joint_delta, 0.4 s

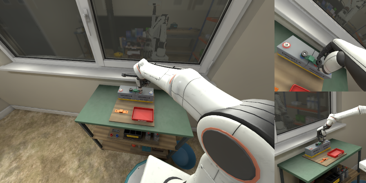R joints -43 9 101 -36 45 29, 538 401 143, -1 0 -100, 95 30 -1, 8, tips 12 46 177, 29 88 178, 8 63 114, -14 58 101, -30 56 91. Torso joints 353. Camera 16 192 644, 66 30 -69, 41 -91 0

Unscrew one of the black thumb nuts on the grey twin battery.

R500500500500499500506t499496500i502505500m500499499r500500499l500500500
